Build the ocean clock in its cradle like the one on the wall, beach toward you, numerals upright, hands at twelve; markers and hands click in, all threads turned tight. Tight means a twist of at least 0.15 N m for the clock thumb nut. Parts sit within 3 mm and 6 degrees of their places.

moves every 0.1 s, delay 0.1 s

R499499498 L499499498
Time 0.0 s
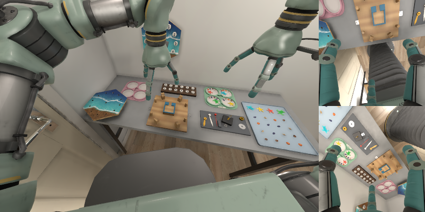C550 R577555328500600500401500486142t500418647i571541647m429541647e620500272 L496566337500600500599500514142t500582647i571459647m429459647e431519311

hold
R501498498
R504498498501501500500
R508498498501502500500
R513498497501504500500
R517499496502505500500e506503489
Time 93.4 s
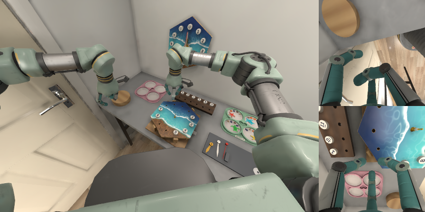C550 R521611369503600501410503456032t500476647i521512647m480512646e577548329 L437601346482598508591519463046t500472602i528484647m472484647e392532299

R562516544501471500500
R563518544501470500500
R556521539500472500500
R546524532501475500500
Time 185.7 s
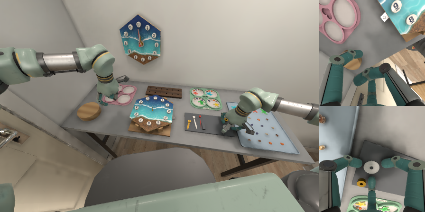C550 R595637326500600500405500532047t500468633i527516632m473516632e636556272 L436601346482598508591519463046t500472602i528484647m472484647e391532299

Ri496498500m504498500
Rt500506500i496497500m504498500
Ri496497500m504498500
Rt500505500i496497500m504498500
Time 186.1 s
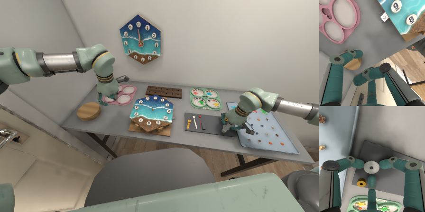C550 R595637326500600500405500532035t500474633i522513632m478513632e636556272 L436601346482598508591519463046t500471602i528484647m472484647e391532299

Rt500503500i496498500m504498500
Rt500503500i496498500m504497500
Rt500500499i499500500m501499500
Ri497499498m502498498
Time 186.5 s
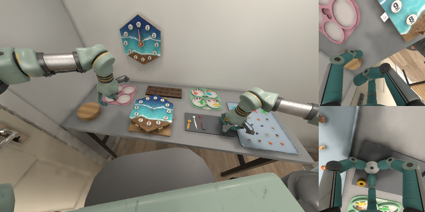C550 R595637326500600501405500532028t500478633i519511633m481511633e636556272 L436601346482598508591519463046t500472602i528484647m472484647e391533299

Rt500502498i495497497m505497497
hold
R499497499t500503499i496498498m504498498
R499493499t500503499i497498499m503499499
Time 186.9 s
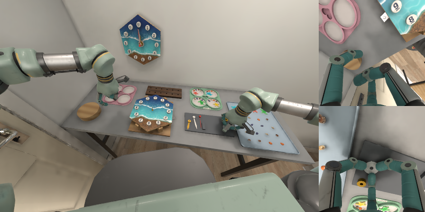C550 R595637326500600500405500532021t500479632i515509631m485509631e636556272 L436601346482598508591519463046t500471602i528484647m472484647e391532299

R499487499t500503501i498499502m502499502
R500481499t500503502
R500472499t500504501i498499502m502499502
R499468499t500504501i496498501m503498501
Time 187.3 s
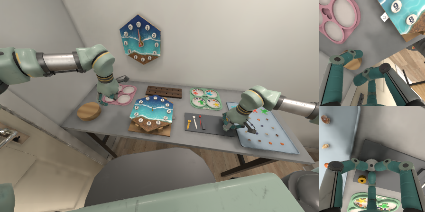C550 R595634326500600500405500532016t500482632i513507632m487508632e637556272 L436601346482598508591519463046t500472602i528484647m472484647e391532299

R499474499t500505500i496498500m504498500
Rt500505500i496498500m504497500
Rt500505500i495497500m504497500
Rt500505500m504497500
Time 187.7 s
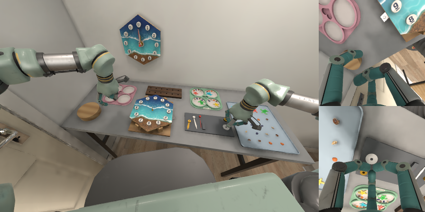C549 R595626326500600501405500532005t500489633i509505633m491505633e637554270 L436601346482598508591519463046t500472602i528484647m472484647e391533299

Rt500505500i496497500m504498500
R499497499t500495500i506503500m495503500
R499493499t500486499i513508499m488508499
R499492499500499500500t500478500i520512499m481511499
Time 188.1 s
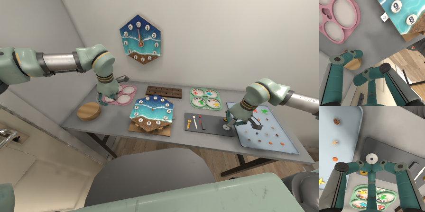C550 R595626326500600500405500532005t500489633i509505633m491505633e637554270 L436601346482598508591519463046t500471602i528484647m472484647e391532299

R499501499500496500500t500482501
R500513499500493500500m490506500
R500520499499492500500
R500518500t500499500
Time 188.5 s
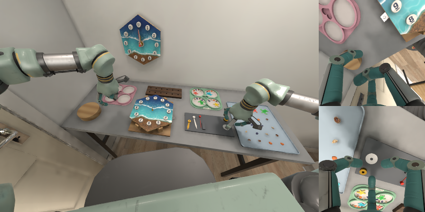C549 R595627326500600500404500528045t500469634i526515633m474515632e637554270 L436601346482598508591519463046t500472602i528484647m472484647e391533299

R499511499t500500499
hold
R499501499501499499500
hold
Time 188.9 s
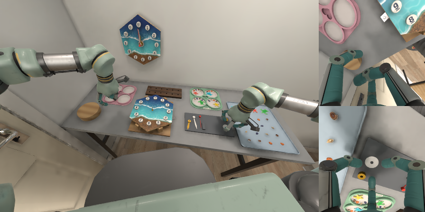C550 R595631326500600500403500525047t500469633i527516633m473516632e637555271 L436601346482598508591519463046t500471602i528484647m472484647e391532299

hold
R500499499500500500500
R500502499
R500506499
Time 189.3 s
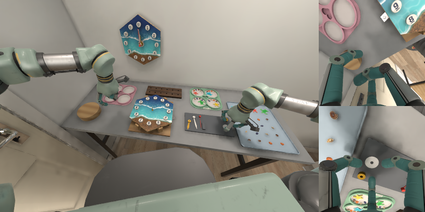C550 R595632326500600500403500524047t500469633i527516633m473516632e637555272 L436601346482598508591519463046t500472602i528484647m472484647e391532299

R499510498
R499511499
R499510499
R499508499
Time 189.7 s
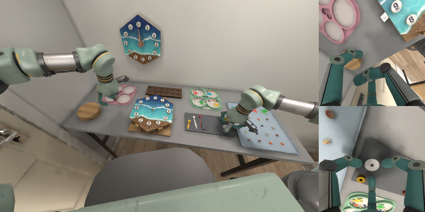C550 R595634326500600500403500524047t500469633i527516633m473516632e636556272 L436601346482598508591519463046t500471602i528484647m472484647e391532299

hold
hold
hold
hold
Rt500503500i496498500m503498500
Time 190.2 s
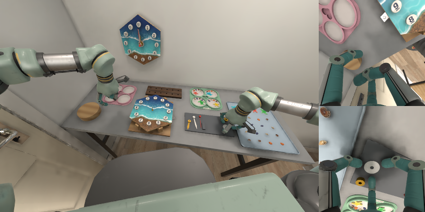C550 R595637326500600500403500524047t500469633i527516633m473516632e636557273 L436601346482598508591519463046t500471602i528484647m472484647e391532299

Rt500504500i496497500m504497500
Ri496497500
Rt500506500i496497500m504498500
Rt500506500i495498500m504498500
Ri495498500m504498500
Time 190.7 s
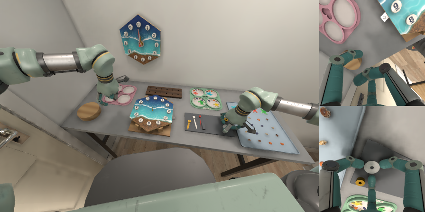C550 R595637326500600500403500524037t500473633i523513633m477513632e636557273 L436601346482598508591519463046t500472602i528484647m472484647e391532299

Rt500503500i495498500m504498500
Rt500503500i496497500m504498500
Rt500503500i496497500m504498500
Rt500504500i496497500m504497500
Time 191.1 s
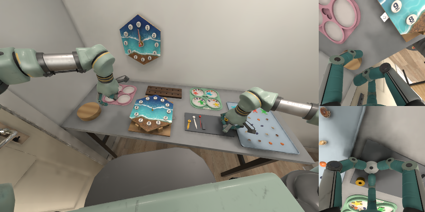C550 R595637326500600500403500524026t500479633i517510633m482511632e636557273 L436601346482598508591519463046t500471602i528484647m472484647e391532299

Rt500504500i495497500m504497500
Rt500504500i495497500m504497500
Rt500504500i500500499m504498500
Rt500504499m504498500
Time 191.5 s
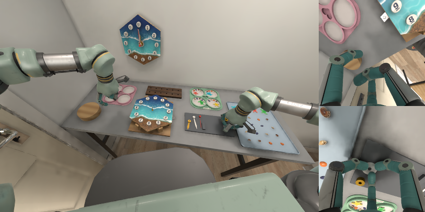C550 R595637326500600500403500524015t500483633i513507633m486508633e636556273 L436601346482598508591519463046t500472602i528484647m472484647e391532299

Rt500505500m504498500
Rt500505500m504498500
Rt500504500m504498500
Rt500505500m504498500
